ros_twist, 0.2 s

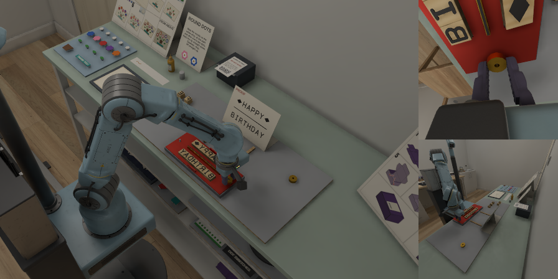R 375 -252 48, 0 -1 -100, 100 -7 0, 24. Camera -190 -774 1087, 46 49 -74, 73 -68 0

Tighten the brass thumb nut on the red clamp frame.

twist: {linear: {x: 0.003, y: 0.024, z: 0.000}, angular: {x: -0.02, y: -0.02, z: -1.92}}
gripper: {position: 0.016}
